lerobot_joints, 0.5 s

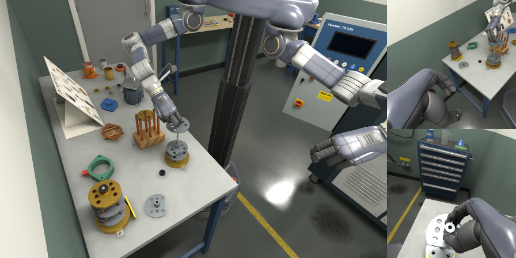R joints 40 64 -89 92 94 -58 -8, 423 -2 1059, -36 22 -91, 51 86 1, 14, tips 16 32 124, 24 60 125, 6 61 125, -10 43 56, -22 42 51. L joints 75 81 -55 50 103 -109 -52, 423 501 1213, -22 -26 -94, -77 64 0, 36, tips 15 -21 124, 23 -73 126, 6 -72 126, -10 -40 66, -21 -39 60. Torso joints 734. Base. Camera 958 414 1613, -64 -40 -66, -59 81 8
{"right_j1.pos": 39.9, "right_j2.pos": 64.1, "right_j3.pos": -89.0, "right_j4.pos": 91.7, "right_j5.pos": 93.6, "right_j6.pos": -57.7, "right_j7.pos": -8.0, "right_grip.pos": 14, "right_thumb_x.pos": 15.6, "right_thumb_y.pos": 31.7, "right_thumb_z.pos": 123.7, "right_index_x.pos": 23.8, "right_index_y.pos": 59.6, "right_index_z.pos": 125.5, "right_middle_x.pos": 6.0, "right_middle_y.pos": 61.1, "right_middle_z.pos": 125.2, "right_ring_x.pos": -10.3, "right_ring_y.pos": 43.2, "right_ring_z.pos": 55.7, "right_little_x.pos": -22.2, "right_little_y.pos": 42.2, "right_little_z.pos": 50.6, "left_j1.pos": 74.7, "left_j2.pos": 81.0, "left_j3.pos": -55.3, "left_j4.pos": 49.5, "left_j5.pos": 103.2, "left_j6.pos": -108.9, "left_j7.pos": -51.6, "left_grip.pos": 38, "left_thumb_x.pos": 15.0, "left_thumb_y.pos": -21.2, "left_thumb_z.pos": 124.3, "left_index_x.pos": 23.3, "left_index_y.pos": -72.5, "left_index_z.pos": 125.9, "left_middle_x.pos": 6.1, "left_middle_y.pos": -72.1, "left_middle_z.pos": 125.5, "left_ring_x.pos": -10.0, "left_ring_y.pos": -40.2, "left_ring_z.pos": 66.1, "left_little_x.pos": -21.4, "left_little_y.pos": -39.1, "left_little_z.pos": 59.7, "t1.pos": 734.3, "forward.pos": 0.0, "left.pos": 0.0, "turn_left.pos": 0.0}

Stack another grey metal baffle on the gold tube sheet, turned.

{"right_j1.pos": 39.4, "right_j2.pos": 62.4, "right_j3.pos": -89.8, "right_j4.pos": 90.1, "right_j5.pos": 92.7, "right_j6.pos": -56.8, "right_j7.pos": -9.4, "right_grip.pos": 0, "right_thumb_x.pos": 16.9, "right_thumb_y.pos": 44.8, "right_thumb_z.pos": 119.7, "right_index_x.pos": 22.8, "right_index_y.pos": 52.2, "right_index_z.pos": 123.2, "right_middle_x.pos": 5.5, "right_middle_y.pos": 55.1, "right_middle_z.pos": 123.1, "right_ring_x.pos": -10.7, "right_ring_y.pos": 42.7, "right_ring_z.pos": 55.5, "right_little_x.pos": -21.8, "right_little_y.pos": 42.2, "right_little_z.pos": 50.5, "left_j1.pos": 74.7, "left_j2.pos": 80.9, "left_j3.pos": -55.3, "left_j4.pos": 49.6, "left_j5.pos": 103.2, "left_j6.pos": -108.9, "left_j7.pos": -51.5, "left_grip.pos": 37, "left_thumb_x.pos": 15.1, "left_thumb_y.pos": -21.7, "left_thumb_z.pos": 124.6, "left_index_x.pos": 23.3, "left_index_y.pos": -72.7, "left_index_z.pos": 125.9, "left_middle_x.pos": 6.8, "left_middle_y.pos": -72.7, "left_middle_z.pos": 125.4, "left_ring_x.pos": -10.0, "left_ring_y.pos": -40.2, "left_ring_z.pos": 66.1, "left_little_x.pos": -21.5, "left_little_y.pos": -38.6, "left_little_z.pos": 59.3, "t1.pos": 734.4, "forward.pos": 0.0, "left.pos": 0.0, "turn_left.pos": 0.0}
